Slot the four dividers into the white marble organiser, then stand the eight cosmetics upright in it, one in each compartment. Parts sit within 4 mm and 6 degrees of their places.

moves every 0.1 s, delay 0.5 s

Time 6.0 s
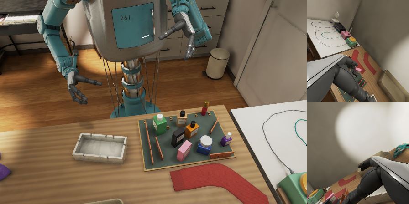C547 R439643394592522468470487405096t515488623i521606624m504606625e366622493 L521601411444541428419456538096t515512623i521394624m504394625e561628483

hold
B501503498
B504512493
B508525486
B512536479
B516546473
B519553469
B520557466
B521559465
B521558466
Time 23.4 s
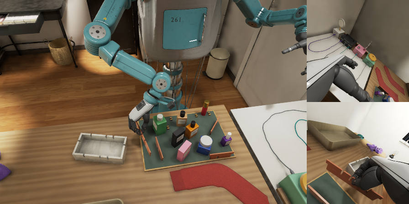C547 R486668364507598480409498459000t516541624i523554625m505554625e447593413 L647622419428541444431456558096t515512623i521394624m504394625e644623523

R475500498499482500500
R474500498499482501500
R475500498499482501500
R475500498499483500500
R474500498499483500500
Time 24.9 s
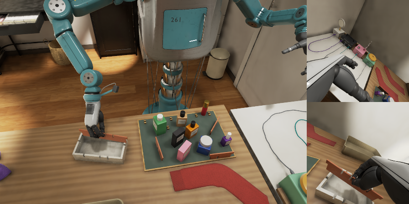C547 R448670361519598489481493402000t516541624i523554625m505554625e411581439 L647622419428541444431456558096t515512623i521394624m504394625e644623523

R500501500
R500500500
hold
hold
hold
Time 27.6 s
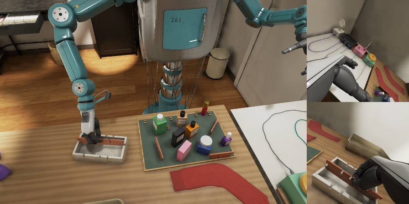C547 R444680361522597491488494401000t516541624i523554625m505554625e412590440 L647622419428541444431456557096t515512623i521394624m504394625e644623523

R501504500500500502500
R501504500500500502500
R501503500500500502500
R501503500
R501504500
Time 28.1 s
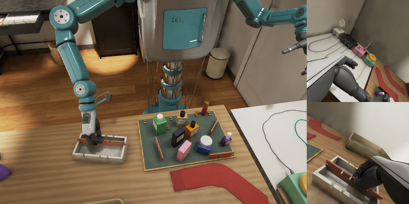C547 R445682361520598492488494401000t516541624i523554625m505554625e413592440 L647622419428541444431456557096t515512623i521394624m504394625e644623523

R500505500
R500505500
R500505500
R500505500e502507501
R500505500e501507502
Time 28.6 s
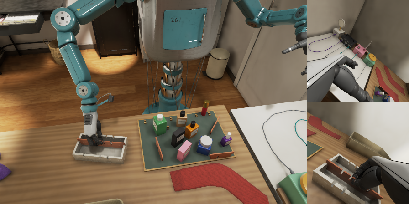C547 R445684361517598492488494401000t516541624i523554625m505554625e414593440 L647622419428541444431456558096t515512623i521394624m504394625e644623523

R500504500e501505501
Re501504500
hold
hold
hold
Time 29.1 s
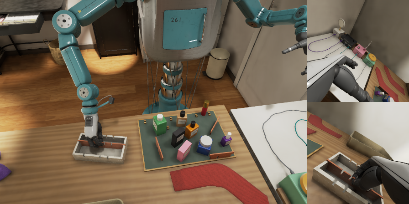C547 R445687361517598492488494401000t516541624i523554625m505554625e415596440 L647622419428541444431456558096t515512623i521394624m504394625e644623523

Rt503516493i498490495m500494497
R500501500t501500500i500499500m500499500
Rt500499500i500501500m500501500
Rt500499500i500502500m500502500
Rt500499500i500502500m500502500
R501499500t500498500i500503500m500503500
R501493500t500492500i500507500m500506500
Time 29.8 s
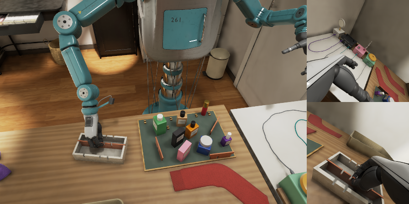C547 R445687361517598492488494401000t516539624i523555625m505555626e415596440 L647622419428541444431456558096t515512623i521394624m504394625e644623523

R502487499500501500500t499493500i499506501
R507480496500504499500m499504500
R514477494501507498500i499501500
R522479490500511497500
R528486488500515496500
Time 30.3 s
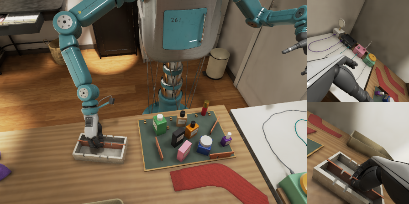C547 R445686361517598492488494401009t516536624i523559625m505559626e414596440 L647622419428541444431456557096t515512623i521394624m504394625e644623523

R532493488499516495500
R533497488499517495500
R533500490499517495500
R532500491499517495500
R532500493498517495500
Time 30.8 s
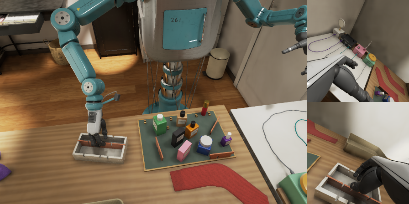C547 R456676356521597488469495405017t515531624i521563625m504563626e415594438 L647622419428541444431456557096t515512623i521394624m504394625e644623523

R533500495498517496500
R533500496497517496500
R533500497497517496500e529513486
R532500498497517496500e531509485
R533499499497516496500e533507485
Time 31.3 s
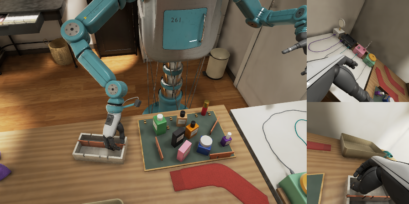C547 R471675351524595480443497418017t515531624i521563625m504563626e426603430 L647622419428541444431456557096t515512623i521394624m504394625e644623523

R533500502497516496500e534506486
R532500503496517497500e536506487
R531501504496517497500e538505488
R530502505497515497500e537502489
R526502505497513498500e534499491
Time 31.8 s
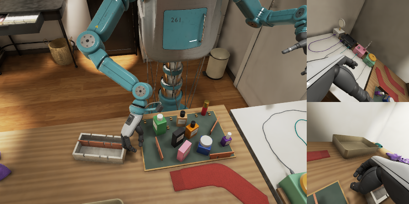C547 R489675349523592467421499439017t515531624i521563625m504563626e443609422 L647622419428541444431456557096t515512623i521394624m504394625e644623523

R521504505497511499500e530498493
R514506503498507499500e523499496
R509508502499504499500e515500498
R504505501
R502501500500501500500
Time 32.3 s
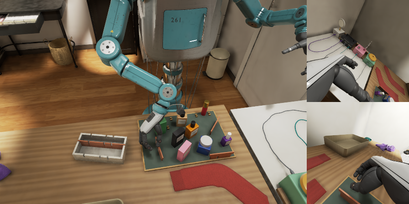C547 R506675351516588455406500466017t515531624i521563625m504563626e462611416 L647622419428541444431456557096t515512623i521394624m504394625e644623523

R500500500
hold
hold
hold
R501507500e504499499
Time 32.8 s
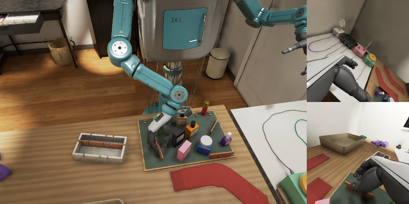C547 R509678352514587452404500472017t515531624i521563625m504563626e469611415 L647622419428541444431456557096t515512623i521394624m504394625e644623523

R501514499e508498499
R501517499e510499499
R500517500e510500499
R500515500e509500500
R500510500e507500500
R500505500
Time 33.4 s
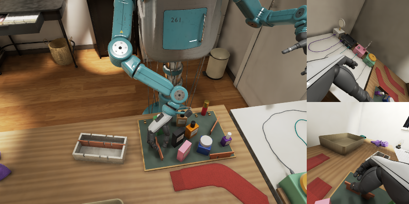C547 R509680352514587452404500472017t515531624i521563625m504563626e471610415 L647622419428541444431456557096t515512623i521394624m504394625e644623523

hold
hold
hold
Rt500505500i500496500m500494500
hold
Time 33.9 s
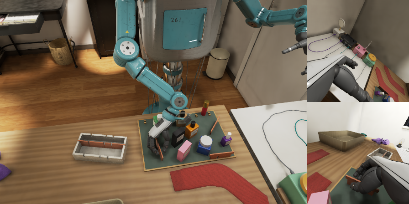C547 R509687352514587452404500472017t515531624i521563625m504563626e475610415 L647622419428541444431456558096t515512623i521394624m504394625e644623523

Rt500505500i500496500m500494499
Rt500505500i500495500m500494499
Rt500504500m500494500
Rt500505500i500495500
Rt500501500i500497500m500499500
Rt501513495i499493497m500497497
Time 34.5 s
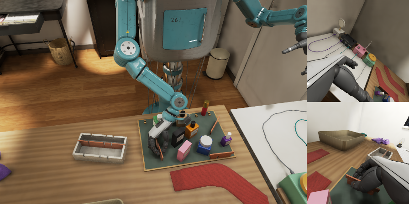C547 R509687352514587452404500472008t515536624i521559625m504557626e475610415 L647622419428541444431456557096t515512623i521394624m504394625e644623523

Rt503525489i498486493m501493495
Rt504533483i498480490m501489494
Rt504530484
Rt504530484i499480490m500488494
hold
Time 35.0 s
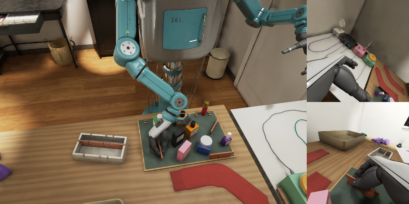C547 R509687352514587452404500472000t515539625i521554626m504553625e475610415 L647622419428541444431456558096t515512623i521394624m504394625e644623523

hold
Rt505529485
hold
hold
hold
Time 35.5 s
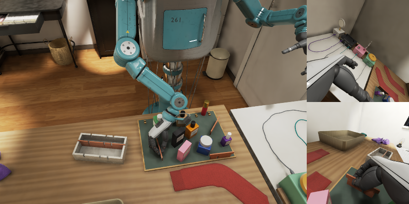C547 R509687352514587452404500472000t515541624i521554625m502553625e475610415 L647622419428541444431456557096t515512623i521394624m504394625e644623523

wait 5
R498493500e497492495
R495486500500500501500e493484491
R486480500500502501500e487478489
R477478501500503501500e480477490
R466477501500505502500
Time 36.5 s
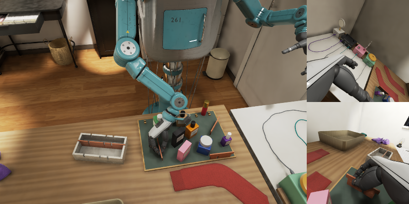C547 R509687352514587452404500472000t516541624i521554625m502552625e475610415 L647622419428541444431456558096t515512623i521394624m504394625e644623523

R458479501500506503500
R453482500500507504500
R451483500500507504500
R451483500500507503500
R450483501500507503500
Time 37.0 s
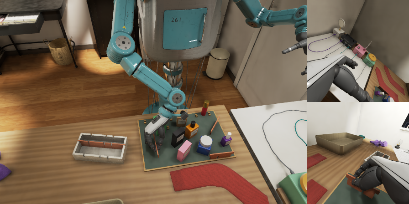C547 R502678352511587452403499475000t516541624i521554625m502552625e466600411 L647622419428541444431456558096t515512623i521394624m504394625e644623523

R450484501500507503500
R451486501500508504500
R454495500500507504500
R458505500500506503500
R470516500500504502500
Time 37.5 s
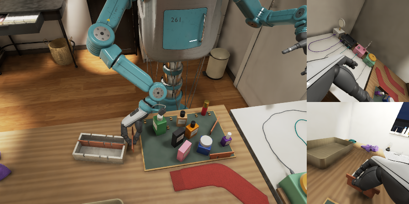C547 R476669352500587451401493488000t516541624i521554625m502552625e448593412 L647622419428541444431456558096t515512623i521394624m504394625e644623523

R484522500500503501500
R494519500
R498512500
R500507501
R500504500
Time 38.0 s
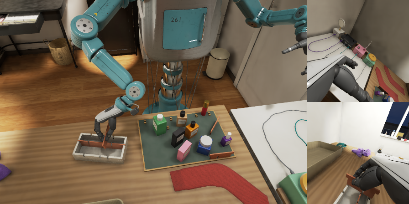C547 R450667352489587451401487500000t516541624i521554625m502552625e437591417 L647622419428541444431456558096t515512623i521394624m504394625e644623523

hold
hold
hold
hold
hold
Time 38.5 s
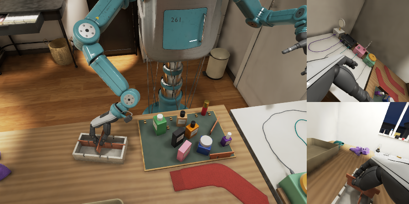C547 R448674353488587451401487502000t516541624i521554625m502552625e439594417 L647622419428541444431456558096t515512623i521394624m504394625e644623523

R501501500501500500500
R501503499504500500500
R501504499506500499500
R500504499505500499500
R499504499
R499505499501500500500
R500506500
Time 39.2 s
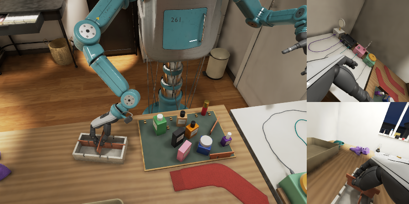C547 R449674352488588454401487501000t516541624i521554625m502552625e440595417 L647622419428541444431456558096t515512623i521394624m504394625e644623523

R501506501
R500506500
R500506500
R500505500
R500505500
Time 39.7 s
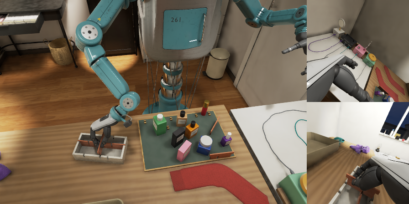C547 R449677352489590458401488500000t516541624i521554625m502552625e442596416 L647622419428541444431456557096t515512623i521394624m504394625e644623523

R500504500
R500503499
hold
R500501499
R500501499
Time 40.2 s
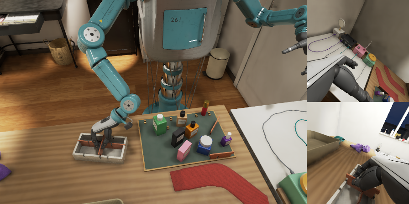C547 R449680352488590458401487500000t516541624i521554625m502552625e443597416 L647622419428541444431456557096t515512623i521394624m504394625e644623523

R500502499
R500503500
R500503501499500500500
R500504501497500500500
R500505502496500500500
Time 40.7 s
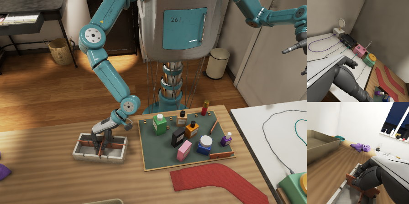C547 R449681352488590458401488500000t516541624i521554625m502552625e444598416 L647622419428541444431456558096t515512623i521394624m504394625e644623523

R500505502496500500500
R500504502496500501500
R500503502497500501500
R500503501
R500504500
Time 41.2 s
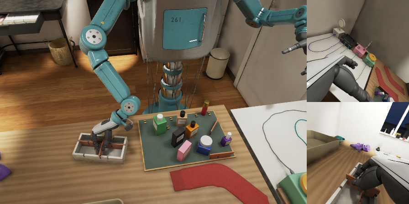C547 R449683352488589455401488501000t516541624i521554625m502552625e444599417 L647622419428541444431456558096t515512623i521394624m504394625e644623523

R500505500
R500505500
R500505500
R500505500
R501505500
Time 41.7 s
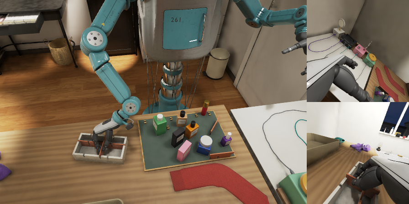C547 R448685353488586451401487501000t516541624i521554625m502552625e445601417 L647622419428541444431456557096t515512623i521394624m504394625e644623523

R500503500
R500502500
hold
hold
R500501500t503515494i499490496m501494497
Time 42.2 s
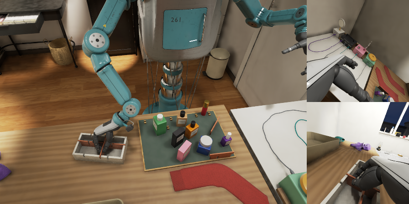C547 R449687353487586451401486502000t516541624i521554625m502552625e446603417 L647622419428541444431456558096t515512623i521394624m504394625e644623523

Rt500499500i500499500m500499500
Ri500501500m500501500
Rt500499500i500502500m500502500
Rt500499500i500502500m500502500
R500499500t500498500i500502500m500503500
R500492500t500492500i500507500m501509500
R500484499t500493500m501508500
R500475500i500503500m502505500
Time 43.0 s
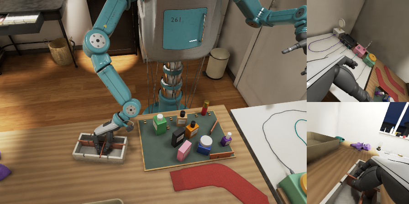C547 R449688353488586451401487501001t516539624i521556625m501553625e446603417 L647622419428541444431456558096t515512623i521394624m504394625e644623523

R502467501500498500500t499498500
R509461502502494499500
R516461503504490499500m501500500
R522471505506486500500
R526483506507484501500
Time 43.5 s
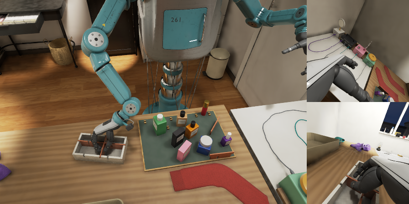C547 R449682353488587451401487501017t516531624i521563625m502563625e443599417 L647622419428541444431456558096t515512623i521394624m504394625e644623523

R528492506507483501500
R529497506507483501500
R529499507507483501500
R529499507507483502500
R528499506507483502500e507492494
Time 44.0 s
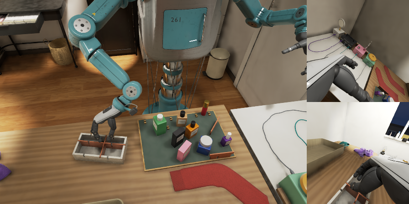C547 R457666355496590456402488484017t515531624i521562625m504563625e435588417 L647622419428541444431456558096t515512623i521394624m504394625e644623523

R528499506507483503500
R529498506507483503500
R529498507506483503500
R529499507506483504500
R529499506506483504500
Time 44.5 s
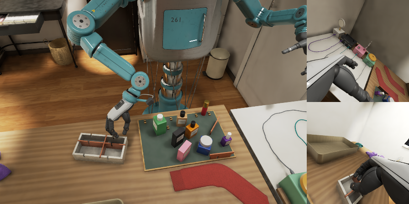C547 R472664359505595468413489453017t515531624i521562625m504563625e438585415 L647622419428541444431456558096t515512623i521394624m504394625e644623523

R529499506505483504500
R530499506505483505500
R530499507505483505500
R530498507504483505500
R530499507504483506500
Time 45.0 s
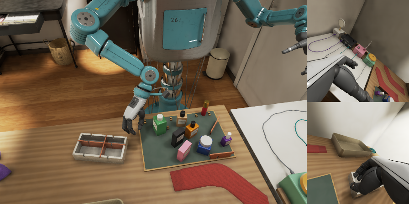C547 R488664363507598482432491427017t515531624i521562625m504563625e443583412 L647622419428541444431456558096t515512623i521394624m504394625e644623523

R530499507504483506500
R529499507503483506500
R529499507502483506500
R530499507502483507500
R530499507502483507500
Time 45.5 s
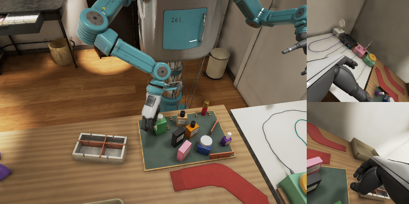C547 R504663367502600491460493409017t515531624i521562625m504563625e452581408 L647622419428541444431456557096t515512623i521394624m504394625e644623523

R531498508502483507500
R530498508501483507500
R530499508500483507500
R530500508500483507500
R530499508500483506500e520503500
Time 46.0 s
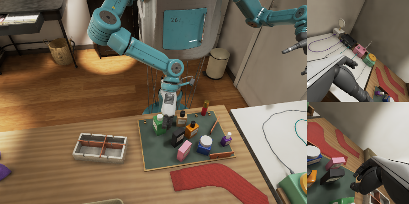C547 R519663371491599495491495401017t515531624i521562625m504563625e464579405 L647622419428541444431456557096t515512623i521394624m504394625e644623523

R530499508499482506500e518505501
R529500508498482507500e521503502
R530499509498483507500
R530499509498483506500
R529499509497483506500
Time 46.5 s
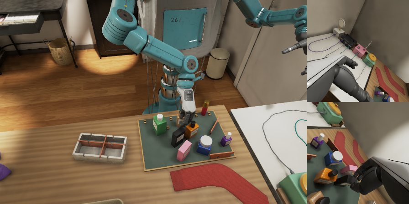C547 R536662375479597491526497404017t515531624i521562625m504563625e476578405 L647622419428541444431456557096t515512623i521394624m504394625e644623523

R529499508496483506500
R529500509496483506500
R529502509496483505500e517509505
R529505509496483505500e513520506
R527515509496484505500e511530508
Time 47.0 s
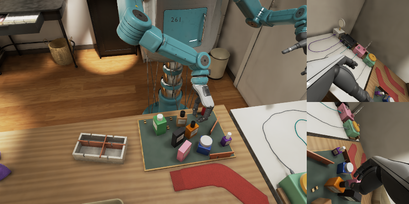C547 R552661379471594479556499417017t515531624i521562625m504563625e489578406 L647622419428541444431456557096t515512623i521394624m504394625e644623523

R524525507496486504500e510536511
R516532505497490502500e506540512
R508532502498495501500e500538513
R502526501499498500500e498532511
R500518501e496523509
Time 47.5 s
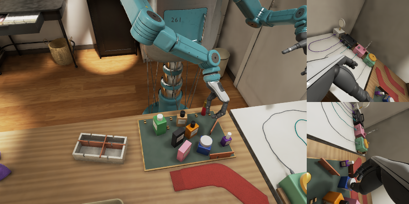C547 R566663383470589465577500436017t515531624i521562625m504563625e498585410 L647622419428541444431456557096t515512623i521394624m504394625e644623523

R500509500e497513505
R500503500
hold
hold
R500497501502500499500
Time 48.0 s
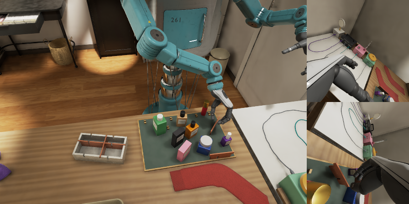C547 R572677384472586458584501446017t515531624i521562625m504563625e499603416 L647622419428541444431456557096t515512623i521394624m504394625e644623523

R501495501505500497500e492502498
R501494501507500495500e488505498
R500496501508500495500e489500496
R501497501509500494500e491496495
R501497501510501494500
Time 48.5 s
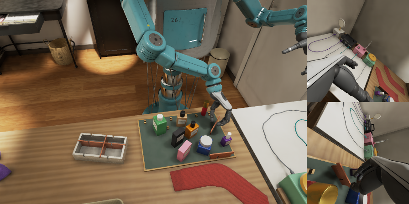C547 R572678385473587459584501446017t515531624i521562625m504563625e498604416 L647622419428541444431456558096t515512623i521394624m504394625e644623523

R501498502510501494500
R501499502510500493500
R501499502510500493500
R501500501510500493500
R501500501510500494500
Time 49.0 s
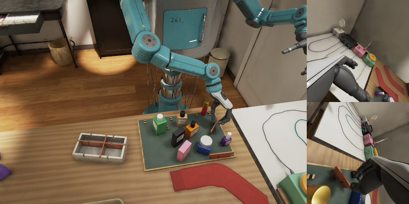C547 R573676386482594473584501446017t515531624i521562625m504563625e493604414 L647622419428541444431456558096t515512623i521394624m504394625e644623523

R500501502510500494500
R501501502509500493500
R501503502509501493500
R501504501509501494500
R501505501509500494500
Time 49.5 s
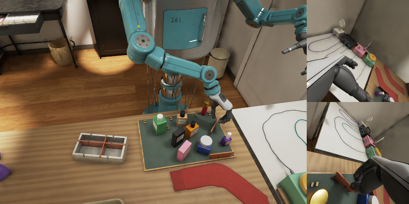C547 R574676388493599491584501446017t515531624i521562625m504563625e488603413 L647622419428541444431456558096t515512623i521394624m504394625e644623523

R501506501509500494500
R501509502508500495500
R500513501507500496500
R500516501505500497500
R501515500
